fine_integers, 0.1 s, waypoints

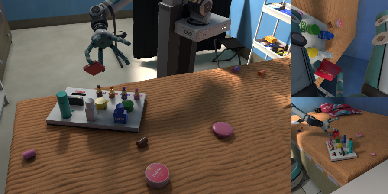R 254 -788 888, 82 -35 -45, -9 -86 50, 158, tips 0 -119 127, 112 -36 129, 69 95 129, -36 52 146, -62 -22 147. Base. Camera 1111 -1251 1398, -63 50 -59, 62 79 1
25430,-78759,88814,23093,2199,12515,15810,0,-11915,12664,11219,-3622,12902,6904,9534,12927,-3637,5151,14591,-6213,-2215,14677,0,0,0

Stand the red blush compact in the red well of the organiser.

22086,-82377,88982,22221,-2269,14722,15810,0,-11991,12615,11215,-3616,12909,6896,9532,12934,-3820,3697,14502,-5519,-911,14670,0,1,0
